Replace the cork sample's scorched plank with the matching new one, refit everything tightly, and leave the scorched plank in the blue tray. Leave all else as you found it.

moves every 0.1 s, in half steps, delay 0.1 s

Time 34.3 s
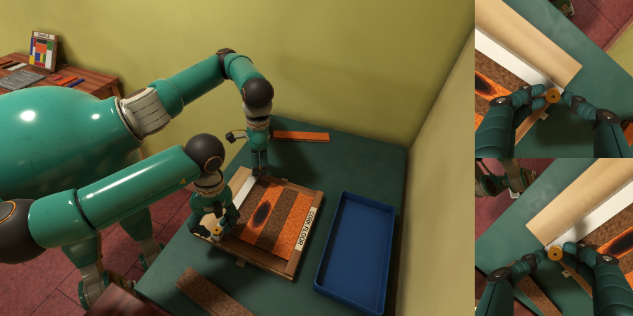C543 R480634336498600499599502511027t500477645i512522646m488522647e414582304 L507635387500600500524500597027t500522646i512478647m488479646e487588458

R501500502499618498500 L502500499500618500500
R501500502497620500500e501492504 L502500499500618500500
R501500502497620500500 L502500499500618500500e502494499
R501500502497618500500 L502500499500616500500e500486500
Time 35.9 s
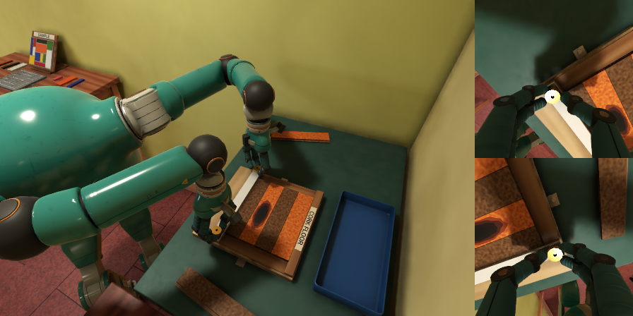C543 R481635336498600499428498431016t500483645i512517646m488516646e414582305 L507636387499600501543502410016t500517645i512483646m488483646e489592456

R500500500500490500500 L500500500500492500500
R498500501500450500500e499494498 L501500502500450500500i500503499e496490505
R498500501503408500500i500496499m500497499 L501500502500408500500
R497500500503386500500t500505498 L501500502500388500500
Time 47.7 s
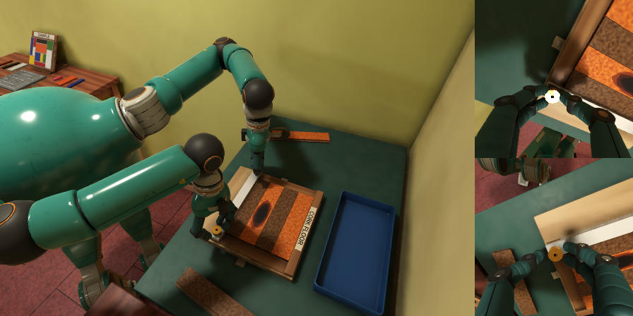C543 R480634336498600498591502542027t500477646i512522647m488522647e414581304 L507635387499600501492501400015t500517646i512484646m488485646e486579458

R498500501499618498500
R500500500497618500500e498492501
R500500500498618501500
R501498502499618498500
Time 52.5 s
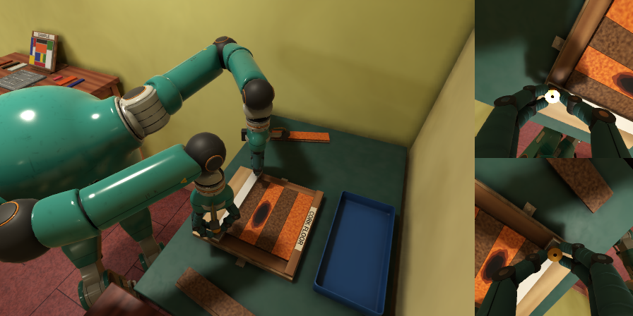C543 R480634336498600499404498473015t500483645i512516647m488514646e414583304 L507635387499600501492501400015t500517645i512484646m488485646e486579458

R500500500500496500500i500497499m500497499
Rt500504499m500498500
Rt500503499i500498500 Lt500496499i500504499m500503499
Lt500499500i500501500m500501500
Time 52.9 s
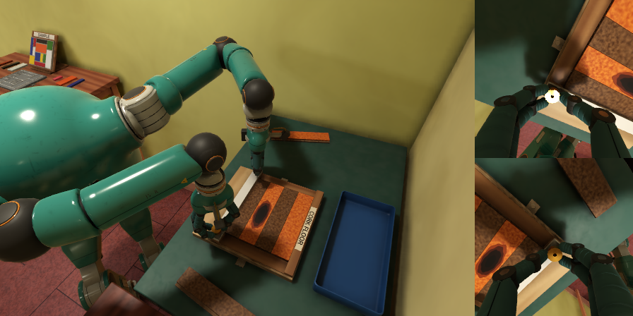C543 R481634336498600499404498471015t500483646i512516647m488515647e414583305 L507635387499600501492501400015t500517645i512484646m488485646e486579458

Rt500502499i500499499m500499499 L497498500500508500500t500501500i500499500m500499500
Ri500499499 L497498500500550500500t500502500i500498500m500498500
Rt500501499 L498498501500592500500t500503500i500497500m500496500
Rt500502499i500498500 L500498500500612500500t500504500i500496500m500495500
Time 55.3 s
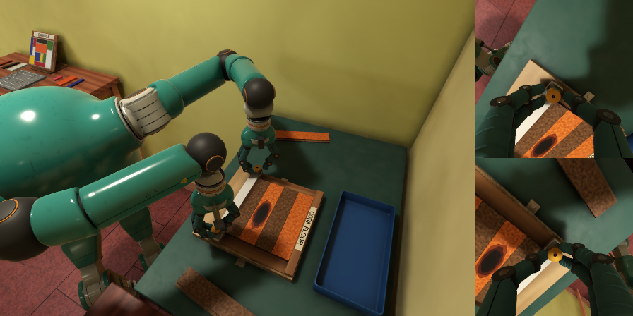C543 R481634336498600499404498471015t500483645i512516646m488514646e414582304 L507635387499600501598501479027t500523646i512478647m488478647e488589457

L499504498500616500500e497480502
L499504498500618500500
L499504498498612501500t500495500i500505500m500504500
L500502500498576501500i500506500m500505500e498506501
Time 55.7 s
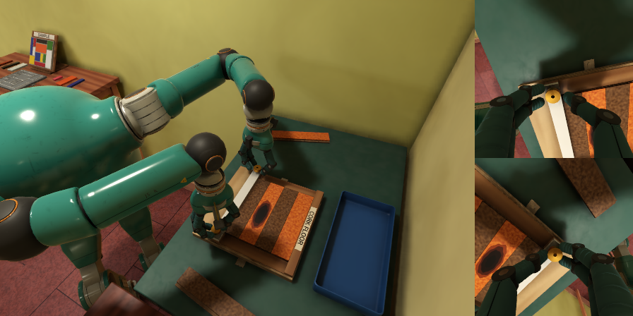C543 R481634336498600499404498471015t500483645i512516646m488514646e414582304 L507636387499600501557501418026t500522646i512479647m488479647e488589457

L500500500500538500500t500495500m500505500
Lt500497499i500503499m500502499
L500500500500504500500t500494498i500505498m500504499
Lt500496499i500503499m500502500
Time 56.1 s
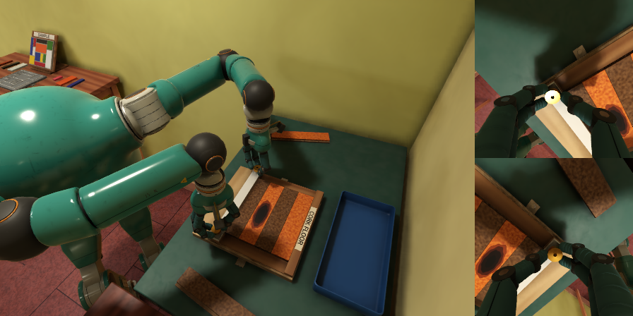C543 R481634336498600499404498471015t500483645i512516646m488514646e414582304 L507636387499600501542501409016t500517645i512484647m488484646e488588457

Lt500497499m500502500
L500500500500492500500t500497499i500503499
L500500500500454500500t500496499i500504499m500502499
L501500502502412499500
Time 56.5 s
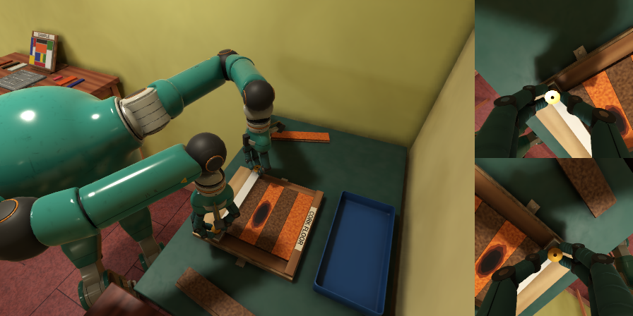C543 R481634336498600499404498471015t500483645i512516646m488514646e414582304 L507636387499600501554501416016t500517645i512484647m488484646e488588457

L501500502502394499500m500503499
L500500500500390500500t500495498
L500500500500390500500i500505498e497486502
L500500503500390500500t500494498m500503499
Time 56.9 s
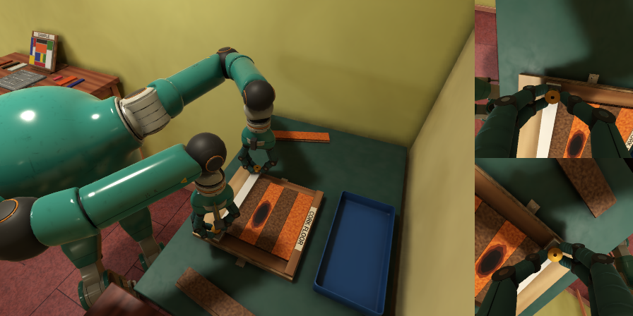C543 R481634336498600499404498471015t500483645i512516646m488514646e414582304 L507636387499600501598501481015t500517645i512484647m488485646e488586457

L500500503500390500500i500506498
L498500501500388500500e496482501
L498500501500388500500m500503499
L498498501500390500500i500505499
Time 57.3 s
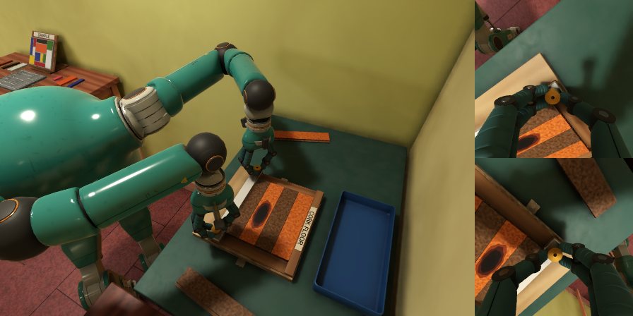C543 R481634336498600499404498471015t500483645i512516646m488514646e414582304 L507636387499600501580500560015t500517645i512484646m488485646e487583458

L498498501500390500500
L497500500500390500500
L497500500500390500500e496482501
L497500500500390500500i500504499
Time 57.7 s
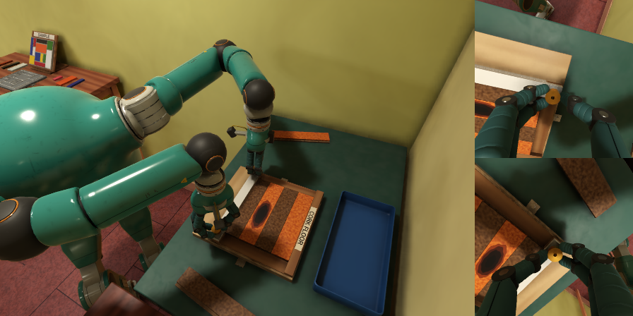C543 R481634336498600499404498471015t500483645i512516646m488514646e414582304 L507636388499600501511499599015t500517645i512485647m488485646e486580458

L497500500500390500500t500495498i500503499m500502499
L497500500500390500500e502512499
L496500498500390500500
L498500497500390500500
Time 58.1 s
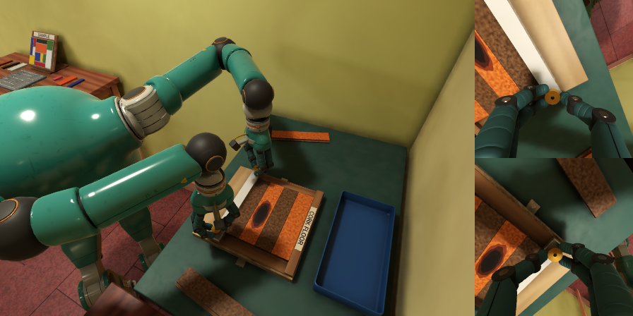C543 R481634336498600499404498471015t500483645i512516646m488514646e414582304 L507636388499600501434499575015t500517645i512484647m488485646e485580458

L498498497500390500500t500494498i500505498m500504499
L499498498500390500500
L500500497500390500500e503510500
L500500497500390500500
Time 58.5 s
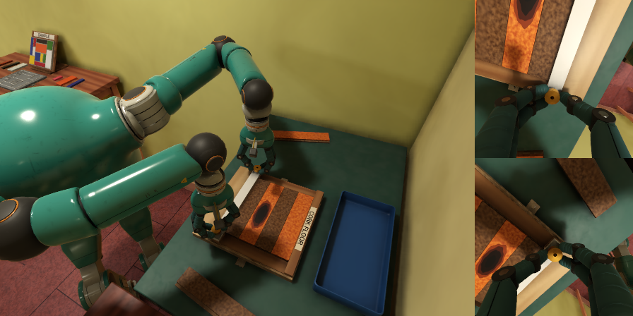C543 R481634336498600499404498471015t500483645i512516646m488514646e414582304 L507636387500600501400500503015t500516645i512484647m488485646e486579458

L500498497500390500500
L500496497502390499500
L500496497502388499500
L502496499500388500500e503510500
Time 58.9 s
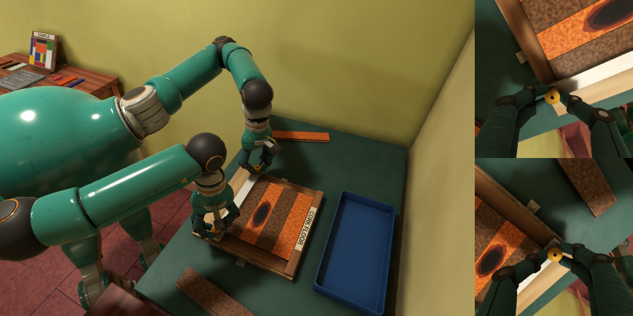C543 R481634336498600499404498471015t500483645i512516646m488514646e414582304 L507635387500600501430501428015t500516645i512484647m488485646e486578458

L502496499500390500500
L502498499500398500500
Rm500496499 L500498500500436500500
L500498500500476500500
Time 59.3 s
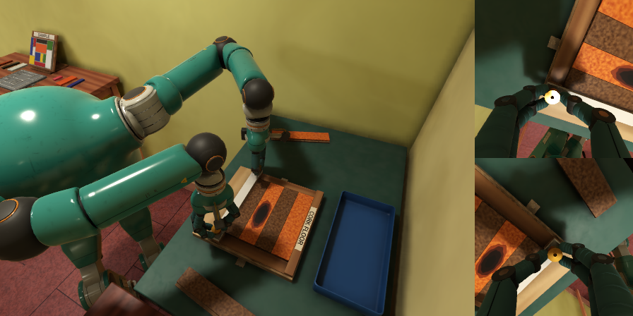C543 R481634336498600499404498471015t500483645i512516646m488514646e414582304 L507635387500600501491501400014t500516645i512484647m488485646e486578458

Lt500496499i500504499m500503499
Lt500497499i500503499m500502499
R500498500
R500492500 L500494500
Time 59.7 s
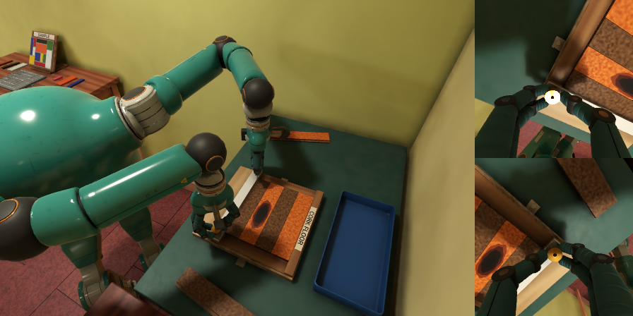C543 R481634336498600499404498471015t500483645i512516646m488514646e414582304 L507635387500600501493501400015t500517645i512484647m488485646e486578457

R500486500 L500486500
R500482500 L500482500
R497482500500502500500 L500482500500506500500t500496499i500504499
R484486495500514500500 L502488506500530500500
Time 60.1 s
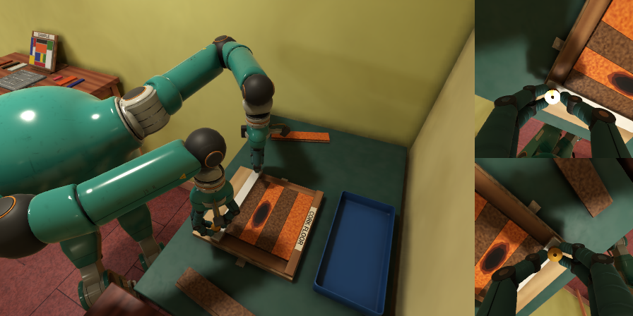C543 R480630336498600499404498471015t500483645i512516646m488514646e414580305 L507631387500600501491501400015t500517645i512484647m488485646e486578457

R465494491499528498500 L504494512500560500500
R448498485499544498500 L505498516500584500500
R435500482499556498500 L506498518500600500500
R431506483500564500500e465508431 L506500518500608500500
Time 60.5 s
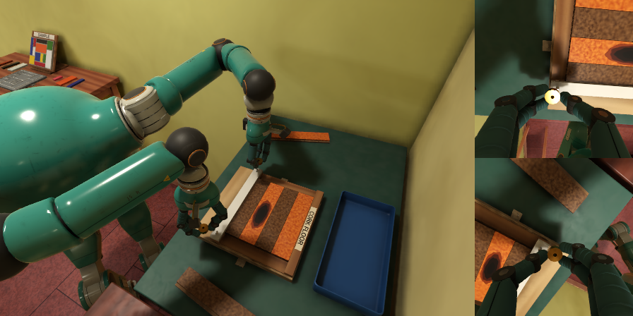C543 R470629333500600499400500502015t500483645i512516646m488514646e409581292 L508630390500600501438501421015t500517645i512484647m488485646e485582459

R437518483502570499500t500505498m500496498e466510440 L507500520500608500500
R459538489500568497500i500496499m500495498 L507498520500608500500
R481552495499562498500t500506498 L507498520500608500500e484496512
R493552500500548500500t500504499m500496499 L507500520500608500500e485490509
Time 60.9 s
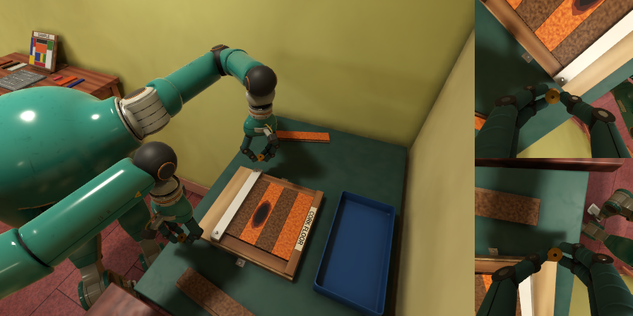C543 R461637330501600499413502549014t500483645i512516646m488514646e403585282 L510630394500600501400500490015t500517645i512484647m488485646e482585461

R498538501500532500500i500497500m500497499 L507498520500608500500e487506510
R500526500501516502500 L507498520500608500500t500497499i500503499e489512509
R500518500t500504499 L507500520500608500500e485494509
R500512500t500503499i500498499m500498499 L505502516500608500500e486494508
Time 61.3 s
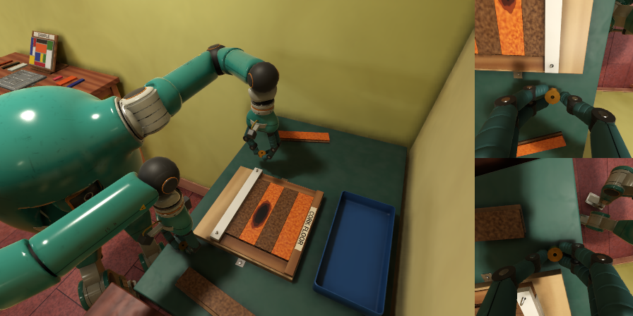C543 R461643330501600499421501562015t500483645i512516647m488514646e403589282 L511630398500600500424499565015t500517646i512484647m488485646e479585464

R500508500499500498500t500502499i500499499 L503506513500608500500e490510507
Rt500501500i500499500m500499500 L503512508500608500500
R502504499500502500500t500499500i500501501m500501500 L502516503500608500500e497496500
R502504499500500500500t500498500i500503501m500502500 L501520502500608500500e494488502
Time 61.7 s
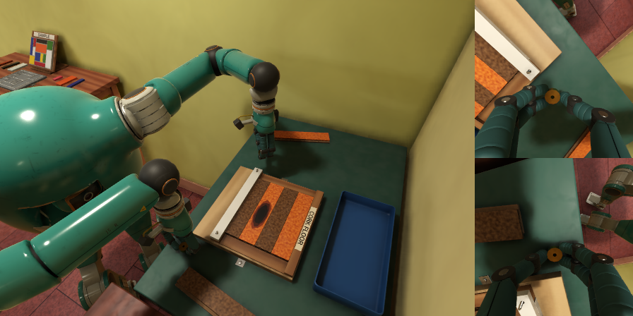C543 R461644330501600498422502562016t500482646i512516646m488515646e403589282 L512632400499600500494500600015t500517646i512484647m488485646e478587464

Rt500497500i500504501m500503500 L500520500500608500500e498504501
R500504500t500496500i500506501m500505500 L500520500500608500500e503518498
Rt500493500i500510501m500508501 L500520500500608500500e502518499
Ri500511501 L500520500500608500500
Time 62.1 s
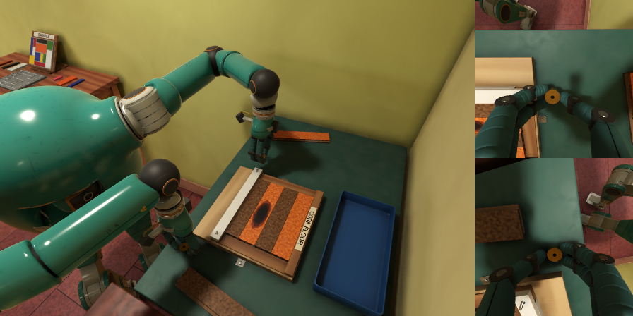C543 R461644330501600498422502562023t500478645i512518646m488519646e403589282 L512637400499600501568500573015t500517646i512484647m488485646e477589465

Rt500495500i500511501m500507501 L500520500500608500500
Rt500499500i500510501m500507501 L500520500500608500500
L500520500500606500500
Rm500506501 L500516500500590500500
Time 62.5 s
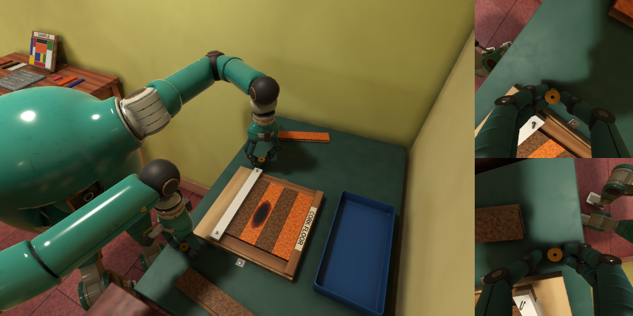C543 R461644330501600498422502562033t500474646i512526646m488523646e403589282 L512641400499600501600501502015t500517646i512484647m488485646e477593465

L500512500500570500500
L500514500500540500500
Ri500503501 L500514500m500501500
L500510500
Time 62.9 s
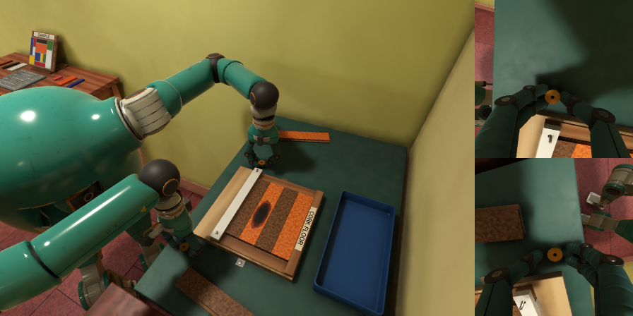C543 R461644330501600498422502562034t500474646i512527646m488525646e403589282 L512644400499600501595501469015t500517646i512484647m488485646e477594465

R498504501500498500500i500502501 L500508500t500498499i500502499
R498504501500500500500i500501501 L500506500500500500500t500499500i500501500m500501500
L500506500498502501500t500501500i500499500m500500499
Ri500501501 Lt500503500i500498500m500498499
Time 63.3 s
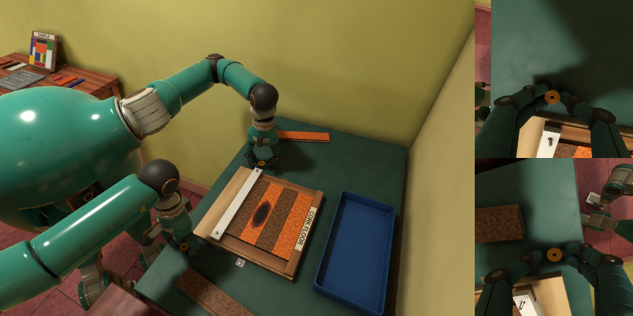C543 R461644330501600498422502562034t500474646i512526646m488525646e403589282 L512645400500600501595501468015t500517645i512483646m488485646e477594465

L500506500500498500500t500504500i500496500m500496499
Ri500501501 Lt500506501i500495501m500495501
Rm500502501 Lt500510501i500491501m500492501
Ri500500501 Lt500511501i500490501m500495501
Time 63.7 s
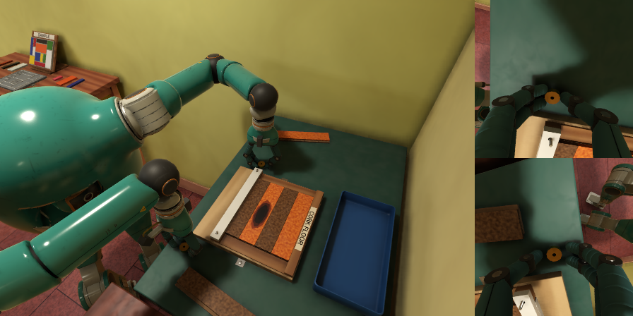C543 R460644331501600499422502562034t500474646i512526647m488526647e403589282 L512645400500600501595500469022t500520645i512481646m488480646e477595465

Rm500501501 Lt500510501i500490501m500494501
R500502500t500497500i500503501m500505501 L500502500t500510501i500489501m500493501
R502488499i500504501 L500488500t500509501i500489501m500491501
R502468499500500500500 L500470500501498502500t500507501i500491501m500492501
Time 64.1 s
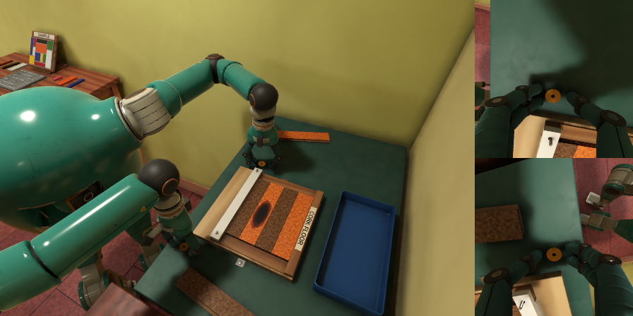C543 R461642330501600499422502562040t500472646i512528648m488529647e403589282 L512643400499600501595501469045t500533646i512469647m488472647e477594465

R502448499503508498500i500501500m500501500 L500448500497490502500t500499500i500499500m500498500e503470498
R504438502506522495500i500499499m500498499 L499438498494476502500t500496500i500504500m500501500e494452505
R510454503514554492500 L497454492488448507500t500495500i500505500m500502500e488462507
R517474502523582490500 L495474491481420512500i500504500
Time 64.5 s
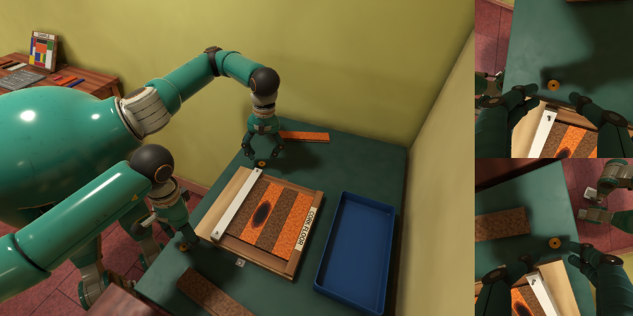C543 R462632331505600503436501577040t500471646i512528647m488528647e402584281 L511633399497600496599502489042t500530646i512470647m488471647e476587465

R521486504531594491500 L497484490478404517500m500501500
R519488505534596494500e480518475 L496488488479402521500
R521488504536596498500 L494490489481404527500e477520513
R521492504541596501500 L494490489482406532500e477518513
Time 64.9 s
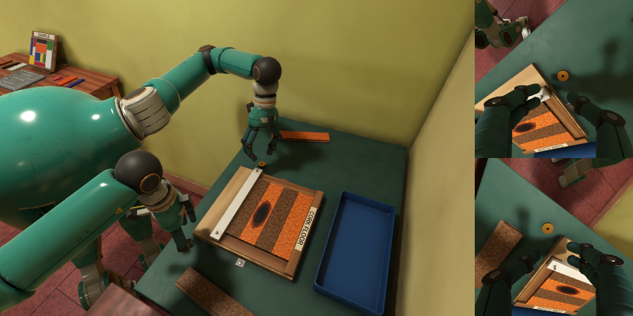C543 R467629332518596519501480598039t500471646i512527647m488528647e398588275 L510630396492597477581520556039t500529646i512472647m488472647e471589468

R521496504545594506500 L496494488482406536500e474506512
R521500504547590509500 L495498486485408542500e476496511
R522502506550588512500 L495502486485410547500e476492508
R523504507553586517500 L495504486488412550500
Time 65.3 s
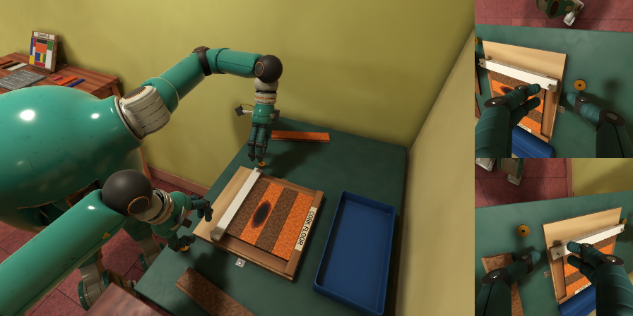C543 R472628334532588535561453563039t500471646i512527647m488528647e394596271 L509629393487590458518544588039t500529646i512472647m488472647e466589470

R522508506557584522500 L493506485489414554500
R524506504558580523500 L493506485488416557500
R522508506562578528500 L493508485491420560500
R522508506563572530500 L493506485492426565500
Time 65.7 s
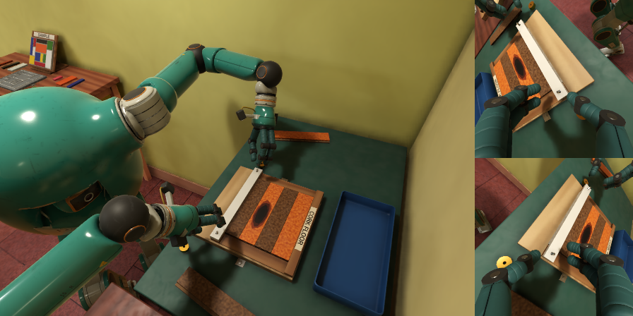C543 R477629335543576549589454493039t500471646i512527647m488528647e390608270 L507630389483579441445542572039t500529646i512472647m488472647e461588472

R519506505555558526500 L496506488494438558500e491506505
R514504505543544520500 L497506492496454544500e492530503
R507502502524524512500 L496504495497474525500e496528501
R503504500509508505500
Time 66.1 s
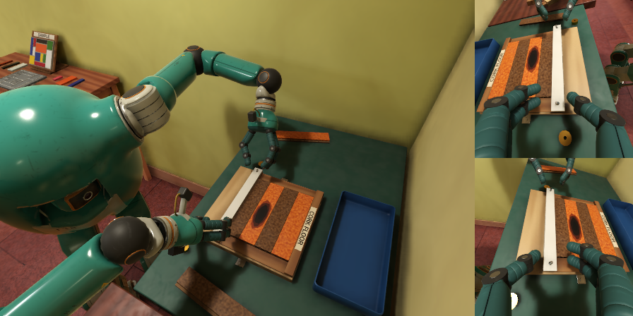C543 R480630336550566556585477452039t500471646i512527647m488528647e387615272 L506631387481570432413520545039t500529646i512472647m488472647e459591473

hold
R500500500
R498502501 L500502500
R501518502 L499518498502500499500
R501534502 L498534497
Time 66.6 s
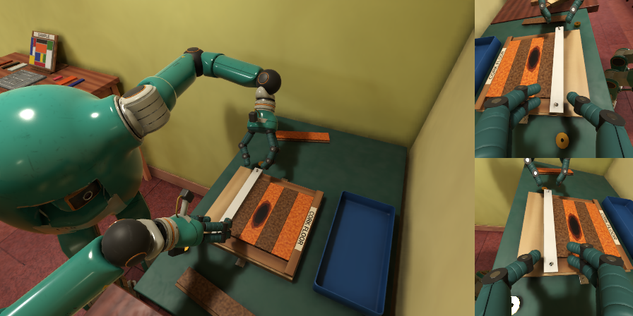C543 R480632336550566556585477452039t500471646i512527647m488528647e387616272 L506633387481571432413520545039t500529646i512472647m488472647e459592473

R501538502 L498538497502500499500
R500534500t500504500i500496500m500496500 L499532498t500495500i500505500m500505500
R500520500t500511500i500489500m500488500 L500520500500502497500t500489500i500512500m500512500
R500506500t500504499i500497499m500498499 Lt500496499i500503499m500503499
